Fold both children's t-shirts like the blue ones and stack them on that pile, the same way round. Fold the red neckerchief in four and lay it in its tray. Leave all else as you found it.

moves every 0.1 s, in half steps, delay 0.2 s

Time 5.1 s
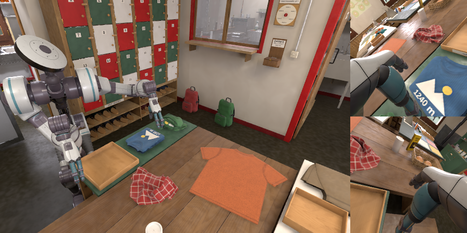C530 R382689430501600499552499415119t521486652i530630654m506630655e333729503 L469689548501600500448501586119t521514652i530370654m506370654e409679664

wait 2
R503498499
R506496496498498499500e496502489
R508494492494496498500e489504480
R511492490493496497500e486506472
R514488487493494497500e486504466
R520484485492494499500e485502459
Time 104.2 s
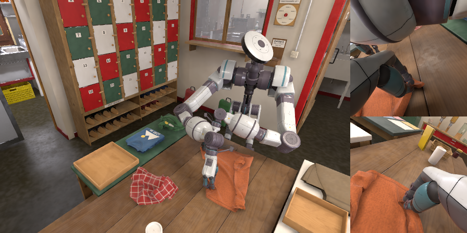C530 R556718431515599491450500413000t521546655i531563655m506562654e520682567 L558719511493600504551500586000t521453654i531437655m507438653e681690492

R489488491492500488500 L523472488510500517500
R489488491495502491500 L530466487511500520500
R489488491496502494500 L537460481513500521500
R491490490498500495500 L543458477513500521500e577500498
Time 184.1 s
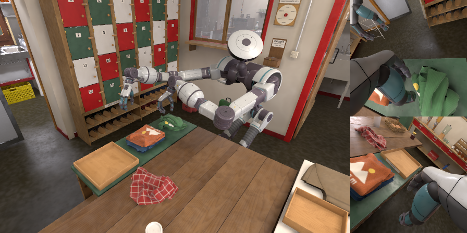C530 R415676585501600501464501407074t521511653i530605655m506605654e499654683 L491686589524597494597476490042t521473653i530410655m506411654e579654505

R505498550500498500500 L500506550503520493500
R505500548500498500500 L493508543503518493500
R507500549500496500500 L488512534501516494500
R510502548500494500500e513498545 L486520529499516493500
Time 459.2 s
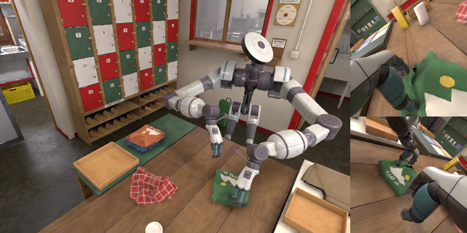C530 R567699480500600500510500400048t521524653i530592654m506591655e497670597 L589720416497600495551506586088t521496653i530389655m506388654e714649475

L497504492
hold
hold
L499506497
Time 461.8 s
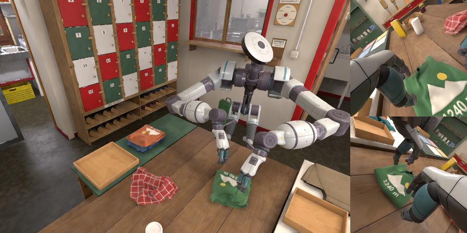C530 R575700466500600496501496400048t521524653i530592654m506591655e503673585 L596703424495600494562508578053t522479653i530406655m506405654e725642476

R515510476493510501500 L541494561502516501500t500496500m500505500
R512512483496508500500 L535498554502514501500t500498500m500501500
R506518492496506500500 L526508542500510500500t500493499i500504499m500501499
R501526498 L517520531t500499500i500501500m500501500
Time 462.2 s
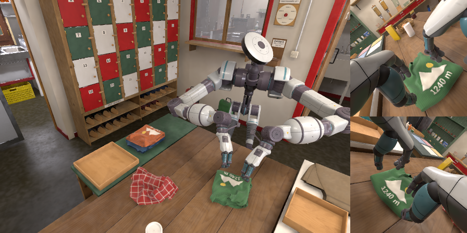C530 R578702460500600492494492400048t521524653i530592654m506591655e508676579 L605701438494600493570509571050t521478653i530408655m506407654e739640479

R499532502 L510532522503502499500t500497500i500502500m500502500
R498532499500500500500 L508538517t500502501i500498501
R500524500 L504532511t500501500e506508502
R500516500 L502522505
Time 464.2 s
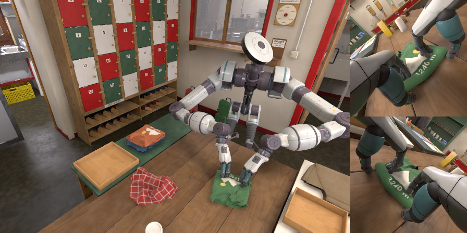C530 R579720460500600491492491401048t521524653i530592654m506591655e511686582 L609720445494600494572509568047t521476653i530408655m506408654e744650482

L500504500
Ri500500501
Lm500499501
R500504500 L501504498
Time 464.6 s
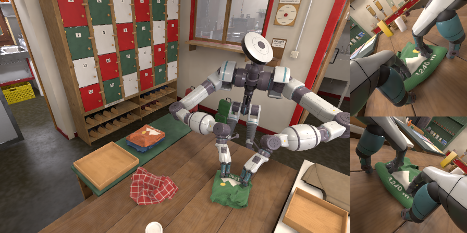C530 R579721460500600491492491401048t521524653i530592654m506592654e511686583 L609721445494600494572509569047t521476653i530408654m506408654e744650482

Li500500501
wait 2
Rt500503500i500494499m500497500 Lt500497500i500502500m500503500
Rt500505500i500493499m500495500 Lt500495500i500505500m500505500
Rt500505500i500493499m500495500 Li500506500m500505500
Rt500504500i500495500m500495500 Lt500496500i500506500m500505500
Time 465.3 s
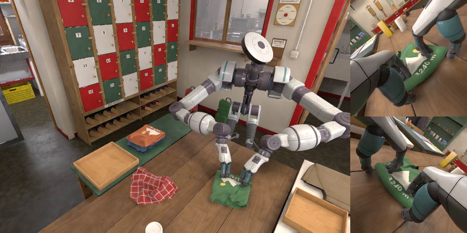C530 R579721460500600490492490401045t521525653i530590655m506591654e511686583 L609721444494600494572509568045t521475653i530409655m506409654e744650482

Rt500504500i500495500m500495500 Lt500496500i500506500m500505500
Rt500504500i500495500m500495500 Li500506500m500505500
Rt500504500i500494500m500495500 L500504500t500496500i500506500m500505500
R500506500t500505500i500494500m500495500 Lt500496500i500506500m500505500
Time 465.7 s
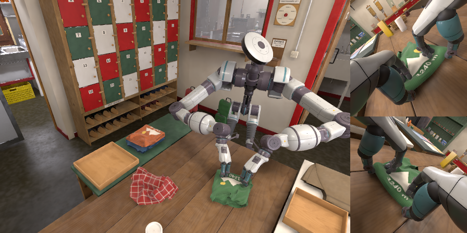C530 R579721460500600490492490401034t521530653i530585655m506585655e511686583 L609721444494600494572509568033t521469653i530417655m506415654e744650482

Rt500505500i500494500m500495500 Lt500496500i500507500m500505500
Rt500505500i500493500m500495500 L500506500t500496500i500507499m500505500
Rt500505500i500493500m500494500 Lt500496500i500507499m500505500
Rt499505500i500492499m500494500 Lt500496500i500507500m500505500
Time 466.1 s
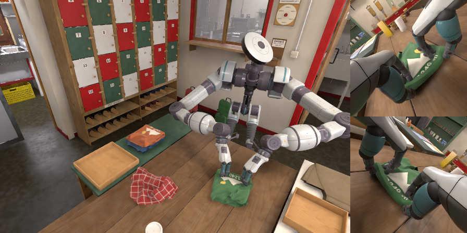C530 R579721460500600490492490401025t522535654i530580655m506580655e511686583 L609721444494600494572509568023t522465653i530424655m506420654e744650482

R499506502t499505500i500496499m500494500 Lt500495500i500505500m500505500
Rt499505500m500493499 Lt499495500i500506500m500505500
Rt500506499m500493499 Lt499495500i500507499m500505500
R498506499t500506499m500493499 Lt499494500m500500499
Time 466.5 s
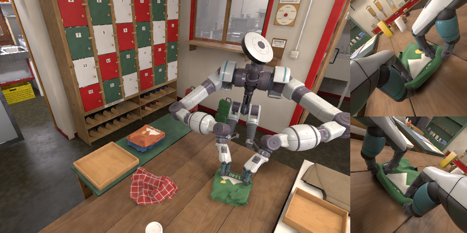C530 R579720460500600490492490401014t522540654i530575655m506575655e511686583 L609721444494600494572509568014t522461653i530430655m506424655e744650482

Rt500506499m500499499 Lt500493500i500508499m500499500
L502506501t500495499i500504499m500502500
Rt499505500 Lt501489497i499509497m500506499
Rt499505500 Lt501482494i499513495m500509498
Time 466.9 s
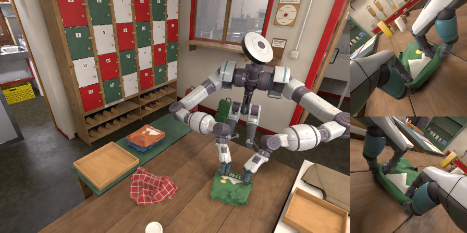C530 R579720460500600490492490401009t522544653i530575655m505572655e511686583 L609721444494600494572509568010t522459655i530433656m506424654e744650482

Rt499506500 Lt501480493i499515494m500509497
Rt500507499
Rt500508497i500494498m501497499
R500504500t501514495i500489497m501494498
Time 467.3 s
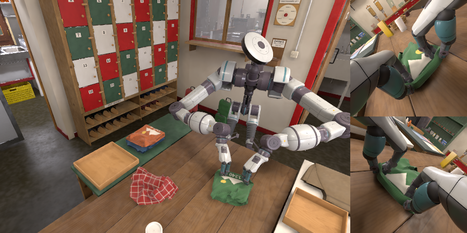C530 R579720460500600490492490401007t522547654i530575655m505573655e511686583 L609720445494600494572509568005t522457654i530434656m505429654e744650482

Rt501519493i500486496m501492498
R500506500
hold
Rm500494497
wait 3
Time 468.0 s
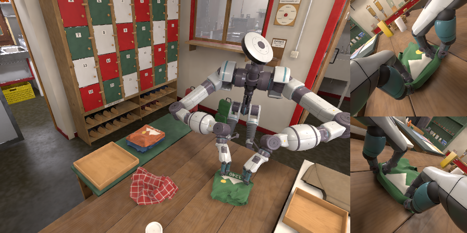C530 R579720460500600491492491401002t522549653i530572655m506571654e511686583 L609720445494600494572509568005t522457653i531434655m505429654e744650482

R498504499
hold
R498506499
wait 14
R499496497 L502496496
R498484495 L500486496
R497462492 L499466493500498500500
R495442487500498500500 L496446489
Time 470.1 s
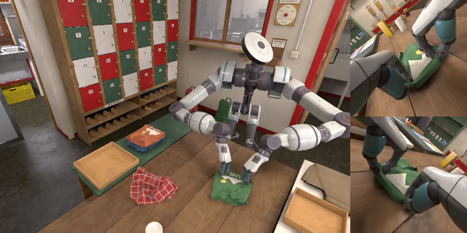C530 R579719460500600491492491401002t522549653i530572655m506571654e511686582 L609719444494600494572509568004t522457653i531434655m505430654e744650482

R493424482500496500500 L494426484500498500500e492462492
R489420476 L491420481500498500500e489456491
R487418470500496500500 L489418476500496500500e489456491
R482420466500494500500 L486422472501494498500e481464489
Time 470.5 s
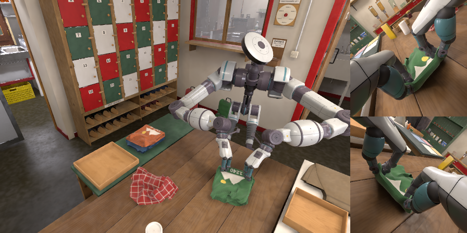C530 R578707457500600491494491401002t522549653i530572655m506571654e510681579 L608707442494600494571509570004t522457653i531434655m505430654e744645481

R477422462500494500500 L484424467501494498500e474466489
R476424459500494500500 L480424465500494500500e476464490
R475426457500494500500 L479424463500494500500e470464489
R474426454500494500500 L479426463498494499500e472464490
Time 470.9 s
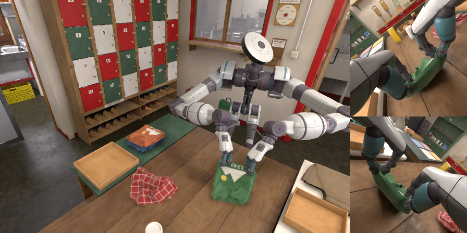C530 R574690449500600491498491400002t522549653i530572655m506571654e510672572 L605691436494600494569508572004t521457653i531434655m505430654e740637479

R474424454500494500500 L477426462498494499500e465464489
R473426456500494500500 L479426463498492499500e469468491
R475422457498492499500e509452469 L477422466500492500500e467464490
R474426458500490500500 L479424469500490500500e464462493
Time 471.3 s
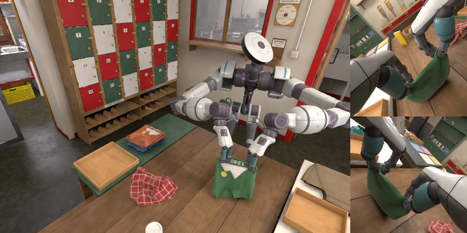C530 R568674440501600492502492400002t522549653i530572655m506571654e511664565 L600675428495600494565508575004t521457653i531434655m505430654e734630477

R474422458500490500500 L479422469498490499500e461458494
R475428461500490500500 L480424470498490499500e463464495
R474424458498490499500 L479422469498490499500e462464497
R474428458498490499500 L479424469498490499500e460462498
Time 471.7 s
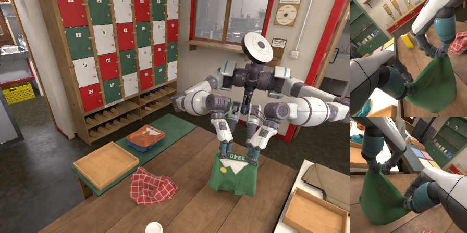C530 R563658431501600492509492401002t522549653i530572655m506571654e514653557 L596659421495600493560508580004t521456653i531434655m505430654e726622476

R475428461497492501500 L479426473497490501500e461458499
R480444470499492502500 L483444479500492500500
R487458479 L489458484500494500500
R491474485498498499500 L492474488
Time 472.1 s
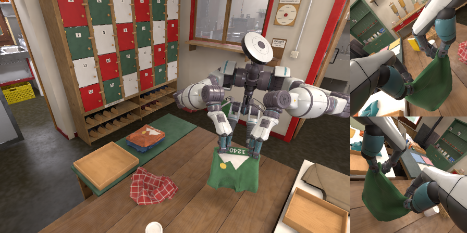C530 R558644423502600492516492402002t523549653i530572655m506571654e518643550 L591644415495600493554509584004t521456653i531434655m505430654e717614475

R494490493 L498488495
hold
R502500501499500502500
hold
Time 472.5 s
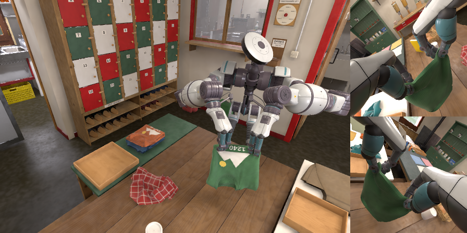C530 R556639420503600491518491402002t523549653i530572655m506571654e521639547 L590639413496600493552509585004t521456653i531434655m505430654e713611475

L500500500
hold
hold
hold
hold
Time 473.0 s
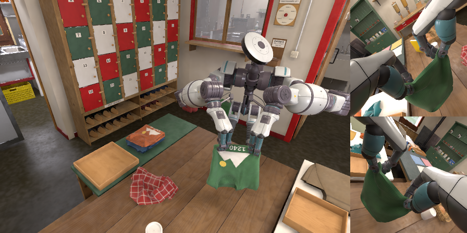C530 R557639420502600491518491402002t523549653i530572655m506571654e521639547 L590639413495600492552509585004t521456653i531434655m505430654e714611475

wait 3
B500500496
B500500487
R497498501 B500500474
B500500461
B500500449
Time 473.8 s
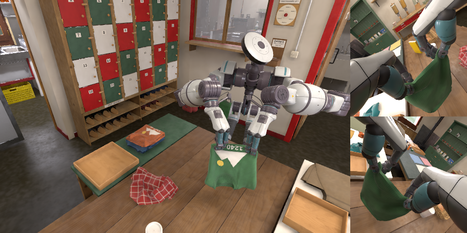C530 R554639422501600491517491402002t523549653i530572655m506571654e519639549 L587639414495600493553509584004t521456653i531434655m505430654e711611474

B500500439
B500500432
B500500426
B500500423
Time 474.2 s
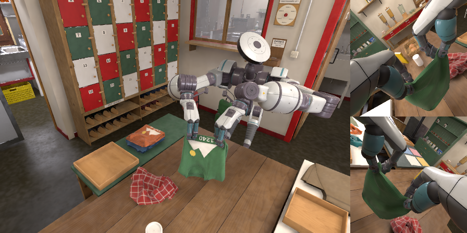C530 R520639442500600491500491400002t522549653i530572655m506571654e509639570 L551639429494600494567509574004t521456653i531434655m505430654e688611469

B500500421
B500500423
B500500426
B500500433
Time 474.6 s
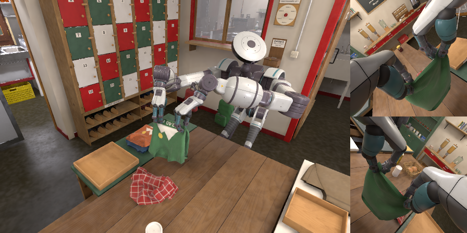C530 R480639479498600491478491403002t522549653i530572655m506571654e499639606 L508639459493600495582509557004t521456653i531434655m505430654e651611467

B500500441
B500500451
B500500462
B500500475
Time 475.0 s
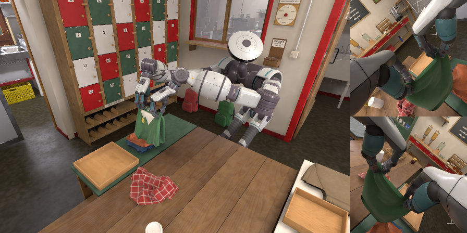C530 R454639517497600491460491409002t522549653i530572655m506571654e497639639 L478639492492600496591509541004t522456653i531434655m505431654e618611472

B500500488
hold
hold
hold
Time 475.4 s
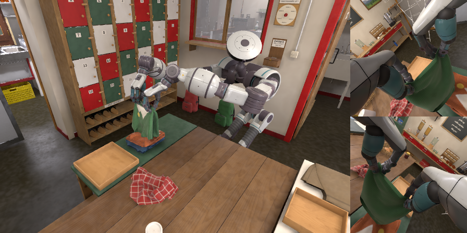C530 R448639530496600491454491412002t522549653i530572655m506571654e498639652 L469639504492600496593509535004t522456653i531434655m505431654e605611477

hold
hold
hold
hold
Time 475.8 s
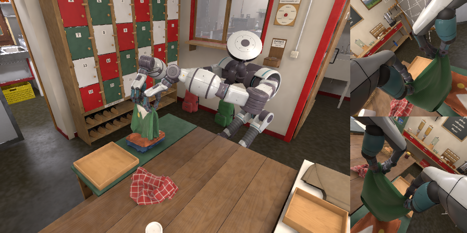C530 R448639529496600492454491412002t522549653i530572655m506571654e498639652 L470639503492600497593509535004t522456653i531434655m505431654e605611476

hold
hold
R500500500
hold
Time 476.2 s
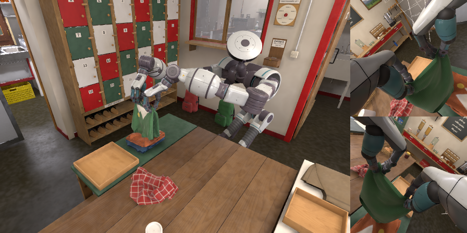C530 R448639530496600492454491412002t522549653i530572655m506571654e498639652 L470639503492600497593509535004t522456653i531434655m505431654e605611476

hold
hold
hold
hold
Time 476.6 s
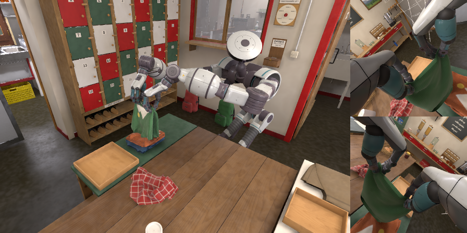C530 R448639530496600492454491412002t522549653i530572655m506571654e498639652 L470639503492600497593509535004t522456653i531434655m505431654e605611476

hold
hold
hold
hold
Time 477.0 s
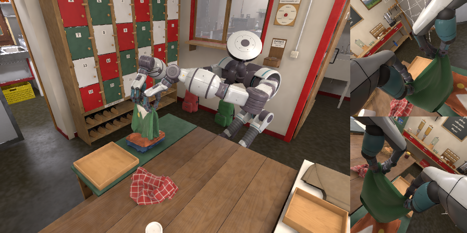C530 R448639530496600492454491412002t522549653i530572655m506571654e498639652 L470639503492600497593509535004t522456653i531434655m505431654e605611476

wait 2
R492500499499498502500 L493500501499498502500
R481500498497498503500 L484500502497498503500
R466504498496494505500 L468504504494494504500
R452508499492492508500 L456506505492492508500
R444512500490490509500 L450512509489490510500
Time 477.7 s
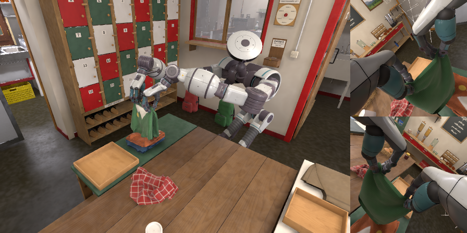C530 R445639529495599490455489411002t522550653i530572655m506571654e498639652 L467639503490599495593511536004t522456653i531434655m505431654e604611477

R441516501489490510500 L451518512488488512500
R447518501488488512500 L457522514488488512500
R455522504490488513500 L463528515488488512500e474504519
R461536509488490512500 L471540516486490513500
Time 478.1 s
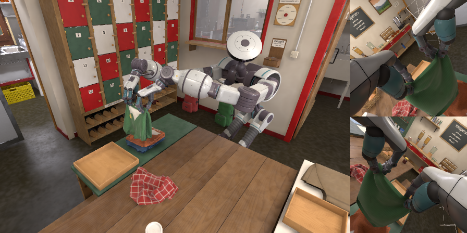C530 R433641529489598483463480409002t522550653i530572655m506571654e498641651 L457641505484598488589520542004t522456653i531434655m505431654e597612482

R469546511486492512500e503542529 L479552519486492513500
R481550518489496510500 L489550521489494510500
R496546524489498510500 L503542528490498509500
R518538534490498509500 L524532536491500507500
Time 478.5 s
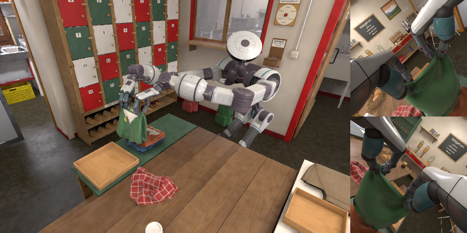C530 R425649530483595474472470409002t522550653i530572655m506571654e498648654 L451650508477595478583531546004t521456653i531434655m505431654e592614485

R534530543491498507500 L537528544492500508500
R543526547493500506500 L545526548492500508500e511508490
R545530548493500506500 L544530545493500506500
R541532546493500506500 L539532541491500505500
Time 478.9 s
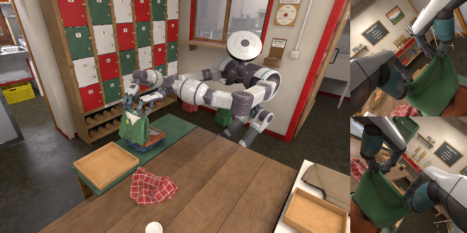C530 R429657537477592468475462411002t522550653i530573655m506571654e500659666 L456657516471592472581539544003t521456653i531434656m505431654e593619484

R536538542491500505500 L534536538492500503500
R534538538491500505500 L532538538494500504500e497512501
R532540538493498506500 L532538538493500506500
R529536534493498506500 L529534534491500505500
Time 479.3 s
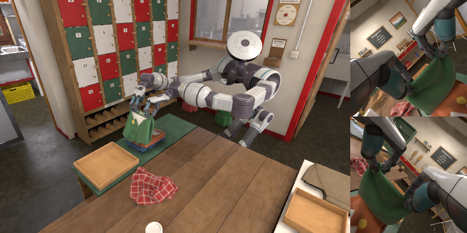C530 R438663546472589463476456413002t522550653i530573655m506571654e503668682 L464664524467589467579545542003t521456653i531434656m505431654e594622483

R526532531494500504500 L525532528494500504500
R517524521495500502500 L516524518497500503500
R510518511 L510516511497500501500
R506508502e502498512
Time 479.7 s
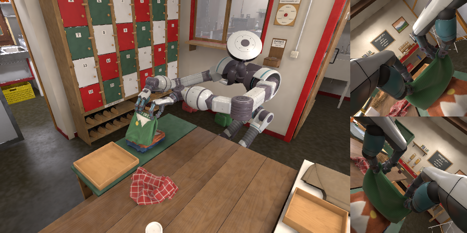C530 R443670553469585458478451416001t522550653i530573655m506571654e508675694 L469671531464585463577550539003t521456653i531434656m505431654e594625483

hold
L500500500
hold
hold
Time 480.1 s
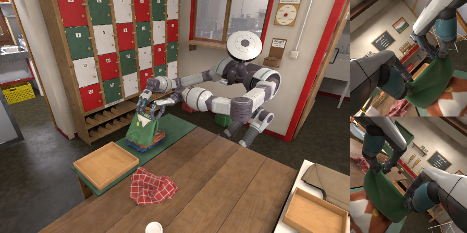C530 R444672554469585458478450416001t522550653i530573655m506571654e509676698 L470672532463585462577551539003t521456653i531434656m505430654e594627483

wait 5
R502504505499500502500 L505504504
R507510509497500503500 L509510508497498501500
R515520515496500505500 L515518515494498504500e493504506
R522526520493500506500 L521528522493500506500e493510506
R526536524492500508500 L526536526492500508500e493518506
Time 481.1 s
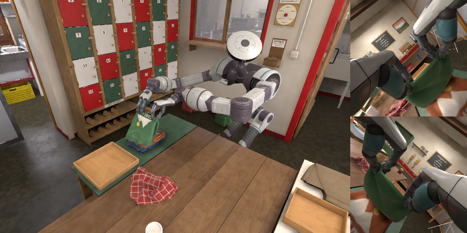C530 R444672555468585457479450416001t522550653i530573655m506571654e510676699 L471672532463585462577551539003t521456653i531434656m505430654e594627483

R528544527491500507500 L528544525491500507500e493526506
R526546524490498509500 L526546524490500509500e489530510
R524548526490498509500 L525548524490500509500e489530510
R522550520490500509500 L523550523488500508500e485532515
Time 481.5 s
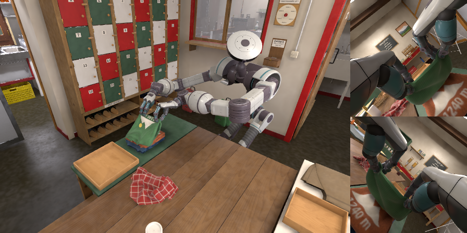C530 R450680559464580453481444419001t522550653i530573655m506571654e515682708 L476680538459580457574557536003t521456653i531434656m505430654e592631484

R520552519489500510500 L520550519487500510500e484532517
R519550517489500510500 L517550516489500510500e487532514
R513542514490500509500 L514542513490500509500e487528514
R509532508493500506500 L509530508491498505500
